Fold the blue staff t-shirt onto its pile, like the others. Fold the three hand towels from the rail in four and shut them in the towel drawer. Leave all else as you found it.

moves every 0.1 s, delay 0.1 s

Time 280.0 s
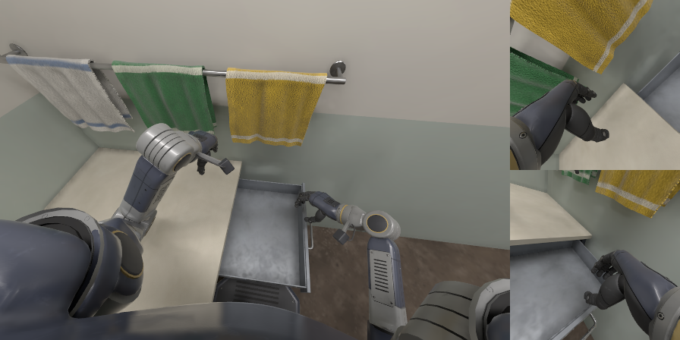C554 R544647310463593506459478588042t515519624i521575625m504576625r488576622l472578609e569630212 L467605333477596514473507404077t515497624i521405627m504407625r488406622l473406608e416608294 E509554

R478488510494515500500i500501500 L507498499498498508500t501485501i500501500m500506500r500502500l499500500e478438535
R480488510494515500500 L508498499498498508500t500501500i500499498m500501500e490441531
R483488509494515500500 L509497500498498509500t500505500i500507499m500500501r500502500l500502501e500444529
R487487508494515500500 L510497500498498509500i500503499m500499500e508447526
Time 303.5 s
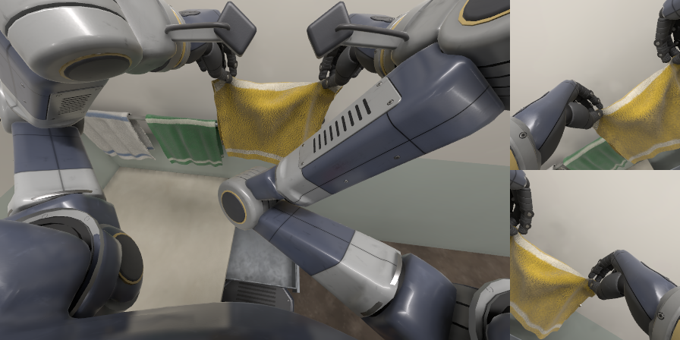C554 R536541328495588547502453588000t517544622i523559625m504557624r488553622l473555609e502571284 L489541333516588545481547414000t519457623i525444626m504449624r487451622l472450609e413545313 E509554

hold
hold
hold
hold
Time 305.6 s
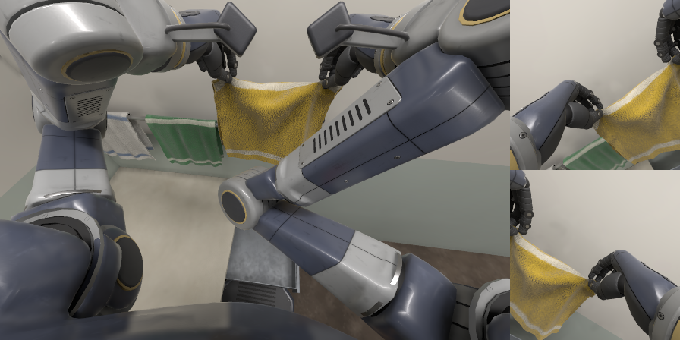C554 R536541328495588547501453588000t517544622i523559625m504557624r488553622l473555609e502571284 L489541333516588545481547414000t519457623i525444626m504449624r487451622l472450609e419550317 E509554

B500500507
B500500517
B500500527
B500500536
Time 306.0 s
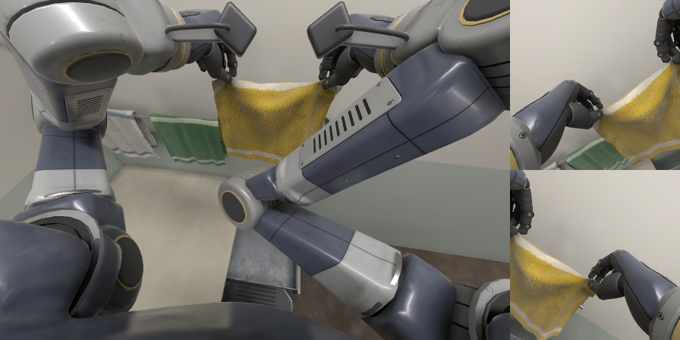C554 R536541328495588547502453588000t517544622i523559625m504557624r488553622l473555609e501571284 L489541333515588545481547414000t519457623i525444626m504449624r487451622l472450609e418550317 E509554

B500500544
B500500552
B500500560
B500500566
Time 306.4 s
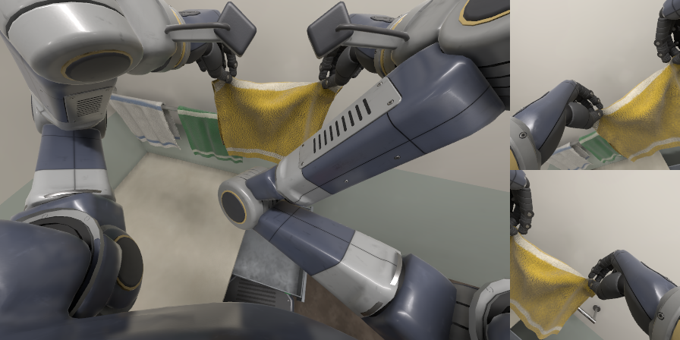C554 R536541328495588547501453588000t517544622i523559625m504557624r488553622l473555609e501571284 L489541333516588545481547414000t519457623i525444626m504449624r487451622l472450609e418550317 E509554

B500500570
B500500574
B500500577
B500500578
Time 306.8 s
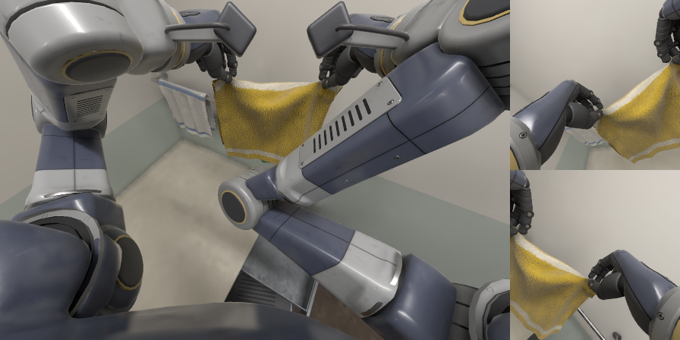C554 R536541328495588547502453588000t518544622i523559626m504557624r488553622l473555609e502571284 L489541333516588545481547414000t519457623i525444626m504449624r487451622l472450609e418550317 E509554

B500500578
B500500577
B500500575
B500500571
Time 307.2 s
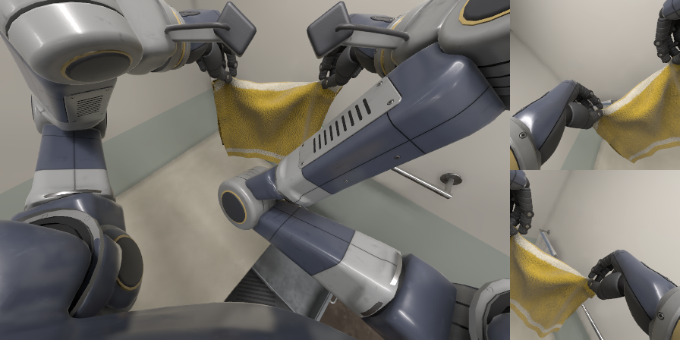C554 R536541328495588547501453588000t518544622i523559626m504556624r488553622l473555609e502571284 L489541333516588545481547414000t519457623i525444626m504449624r487451622l472450609e419550317 E509554

B500500567
B500500561
B500500554
B500500546
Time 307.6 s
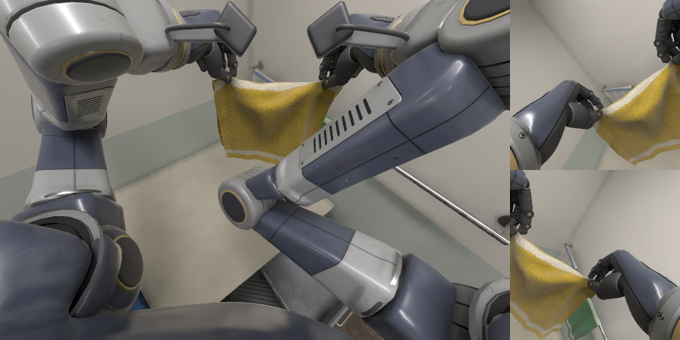C554 R537541328495588547501453588000t518544622i523559626m504556624r488553622l473555609e503571284 L490541333516588545481547414000t519457623i525444626m504448624r487451622l472450609e421550318 E509554

B500500538
B500500529
B500500519
B500500509
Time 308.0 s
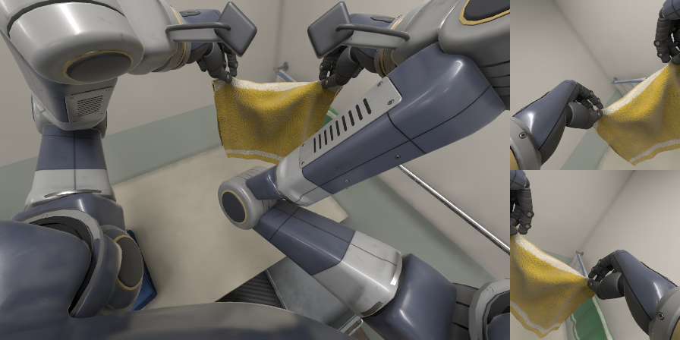C554 R537541328495588547501453588000t519544622i523559626m504556624r488553622l473555609e502571284 L490541333516588545481547414000t519457623i525444626m504448624r487451622l472450609e419550317 E509554

hold
hold
hold
R501503498e500504500 L501503498e499505500
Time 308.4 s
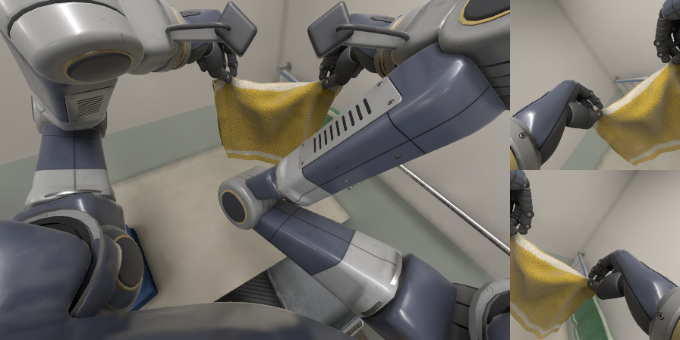C554 R537541328495588547502453588000t519544622i523559626m504556624r488553622l473555609e501571284 L489541333516588545481547414000t519457623i525444626m504448624r487451622l472450609e418550317 E509554

R500510498e500511500 L500510498e499512500
R500517498e500519500 L500517498e500519500
R501523499e501524500 L501523499e499524500
R502526499e501527499 L502526499e499526500
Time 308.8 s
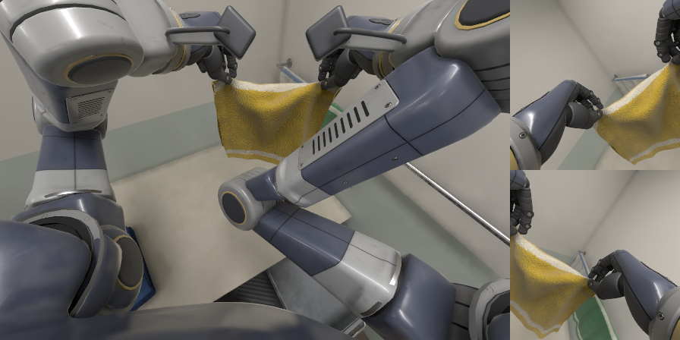C554 R536542328495588547501453588000t519544622i523559626m504556624r488553622l473555609e502572284 L489542333516588545481547414000t519457623i525444626m504448624r487451622l472450609e418551317 E509554

R502521498e500522500 L502521498e499522500
R501518498e500519500 L501518498e500520500
R501517498e500518500 L501517498e500519500
R501517498e500517500 L501516498e500518500
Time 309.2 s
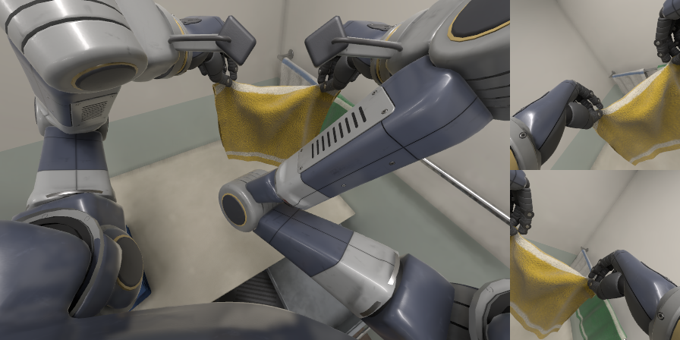C554 R536543328495588547501453588000t519544622i523559626m504556624r488553622l473555609e502573284 L489543333516588545481547414000t519457623i525444626m504448624r487451622l472450609e418552317 E509554

R501518498e500519501 L501518498e500519500
R501518499e501519501 L501518498e500520500
R502514499e501514502 L501514498e501516500
R502506498e500507502
